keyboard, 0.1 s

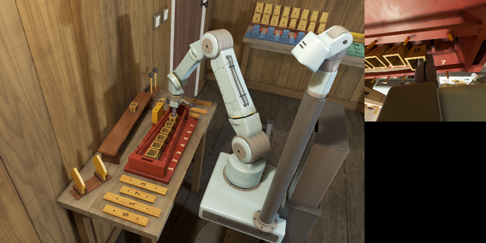R 6 880 1167, -3 100 -9, 32 10 94, 3. Base. Camera 979, 3 62 78, 100 -5 0

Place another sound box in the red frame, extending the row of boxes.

> f6 x3
